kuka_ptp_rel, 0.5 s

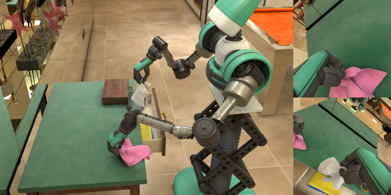R joints 33 21 -25 129 23 -114 40, 426 -111 1043, -9 7 -99, 100 0 -9, 0, tips 13 50 120, 18 59 126, 3 56 125, -12 51 121, -28 53 109. L joints 52 37 -61 82 44 -63 43, 563 162 839, -18 -7 -98, -98 2 18, 0, tips 17 -51 119, 17 -62 126, 4 -57 123, -13 -53 121, -28 -56 110. Torso joints 316. Base. Camera 531 1254 1806, -8 -84 -53, -100 9 0

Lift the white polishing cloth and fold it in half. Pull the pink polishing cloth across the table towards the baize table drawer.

L: PTP_REL {A1 0.42, A2 -0.92, A3 0.01, A4 -1.76, A5 0.20, A6 0.41, A7 -0.80}
